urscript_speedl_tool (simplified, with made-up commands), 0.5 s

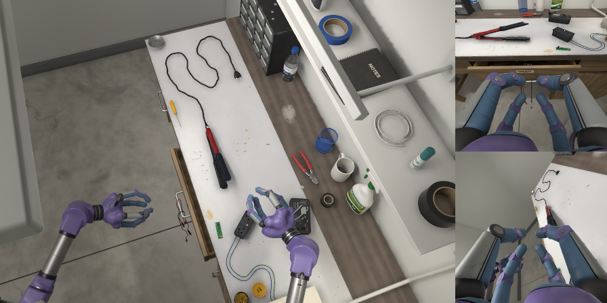R 147 1342 478, -51 26 82, -9 93 -35, 34, tips 0 -27 179, 27 0 179, 0 27 179, -26 0 179. L -287 1518 488, 82 50 27, 56 -61 -56, 40, tips 0 29 179, 30 0 179, 0 -30 179, -30 0 179. Camera 2380, 2 90 44, 100 -3 0

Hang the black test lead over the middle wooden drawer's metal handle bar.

right: speedl(in_tool([0.000, 0.000, 0.000, 0.00, 0.00, 0.00]), a=5)
right: rq_move(211)
right: set_thumb([0.000, 0.000, 0.000])
right: set_index([0.000, 0.000, 0.000])
right: set_middle([0.000, 0.000, 0.000])
right: set_ring([0.000, 0.000, 0.000])
left: speedl(in_tool([0.002, 0.004, -0.012, 0.00, 0.00, 0.00]), a=5)
left: rq_move(203)
left: set_thumb([0.000, 0.000, 0.000])
left: set_index([0.000, 0.000, 0.000])
left: set_middle([0.000, 0.000, 0.000])
left: set_ring([0.000, 0.000, 0.000])
